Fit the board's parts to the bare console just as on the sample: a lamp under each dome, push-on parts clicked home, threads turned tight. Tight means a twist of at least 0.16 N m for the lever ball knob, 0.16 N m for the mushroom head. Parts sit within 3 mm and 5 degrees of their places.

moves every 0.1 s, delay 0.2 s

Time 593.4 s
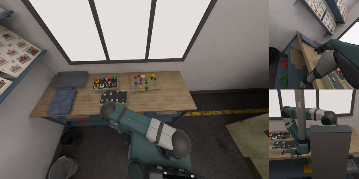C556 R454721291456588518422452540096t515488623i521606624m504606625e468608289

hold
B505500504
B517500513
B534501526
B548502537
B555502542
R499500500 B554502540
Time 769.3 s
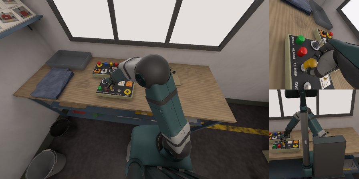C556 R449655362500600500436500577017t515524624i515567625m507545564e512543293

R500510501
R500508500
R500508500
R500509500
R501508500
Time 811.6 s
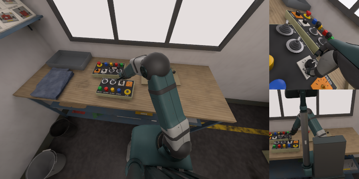C556 R468662384486599496471499596024t515520625i515574626m506544568e517549304

R500501500
hold
hold
hold
R500501500
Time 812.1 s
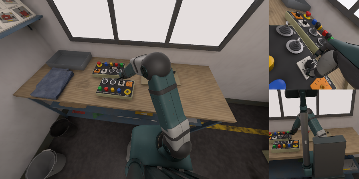C556 R468662384486599496471500596024t515520625i515573626m506544574e517549304

hold
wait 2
R499497500501495496500
R499493500503489492500
R498491500504485490500
R498492499504486491500
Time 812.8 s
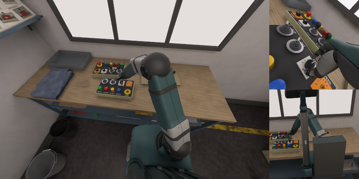C556 R468661384489599496466500594024t515520625i515573626m506544574e517548304

R499495499503491494500
hold
hold
hold
hold
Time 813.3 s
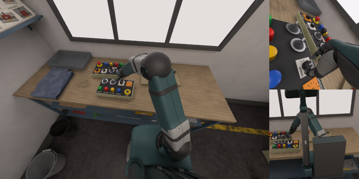C556 R468659384500600500451500587024t515520625i515573626m506544574e517548303

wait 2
R500507500
R500514500
R500515500
R500511500
R500506500
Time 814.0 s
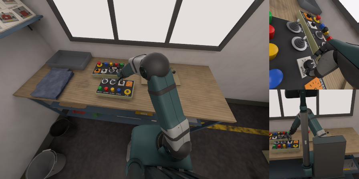C556 R468662384500600500451500587024t515520625i515573626m506544574e517549304

hold
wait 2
Rt500506500i500494500
hold
Rt500506500i500494500
Rt500505500i500494500
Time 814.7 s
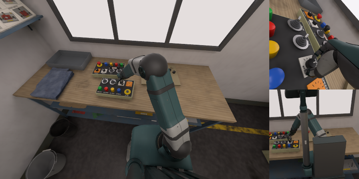C556 R468665384500600500451500587020t515522625i515571626m507544574e516550305

Rt500505500i500499500
Rt500505499i500494499
Rt501512496i502487496m500500498
Rt501519494i503479493m500500497
Rt501521493i503478492m500500497
Ri503478493m500500497
Rm500500497
Rm500500497
Rm500500497
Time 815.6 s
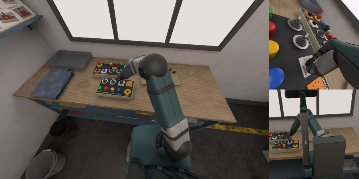C556 R468665384500600500451500587012t516528624i515566625m507544569e516550305

hold
Rm500500497
R500498499
Rm500500497
hold
hold
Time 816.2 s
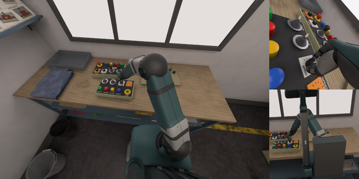C556 R468665384500600500451500587012t516528624i515566626m507544565e516550305

R500499499501497498500m500501499
R500499499502494496500
R500499499502495497500
hold
hold
hold
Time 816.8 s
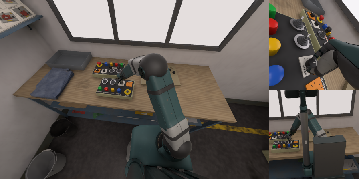C556 R468665384503600502447500585013t516528624i515567626m507545563e516550305

hold
R499499499501497498500
R499499499502495497500
hold
R500499499500498499500
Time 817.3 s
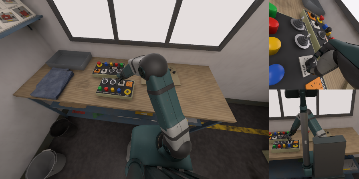C556 R468665384505600504444500583013t516528624i515567626m507545563e515550305

hold
Rt499520493
R500499500500500500500
hold
hold
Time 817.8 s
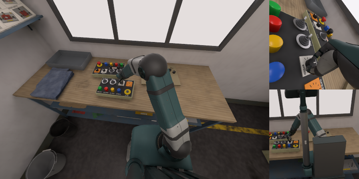C556 R468665384506600504442500582013t516528624i515567626m507545563e515550305

Rt499510498i502488497
Rt500501500i500501500
Rt500498500i500502500
R500498499t500496500i500504500
R500494499t499494500i500506500m500499503
R500491500m500499507
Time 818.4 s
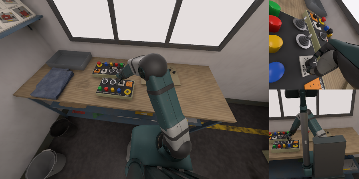C556 R468664384506600504442500582016t516526624i515569626m507545563e515550305

R500493500i500503500m500498507
Rm499500506
Ri501499500m499500505
hold
hold
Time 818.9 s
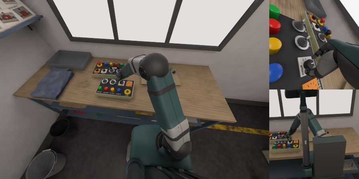C556 R468662384506600504442500582023t515521624i515574626m507543570e516549304

hold
Rm500500501
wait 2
R501494501498506504500
R502489501496511507500
R502490501497509505500
hold
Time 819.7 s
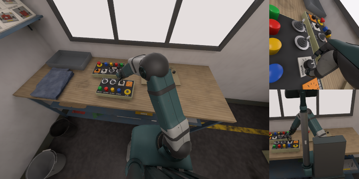C556 R468660384503600502447500585023t515520624i516574626m506543574e517548303

hold
R500500500500500500500
hold
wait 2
R507494502500501500500t500492500i500508500
R515489504500503500500
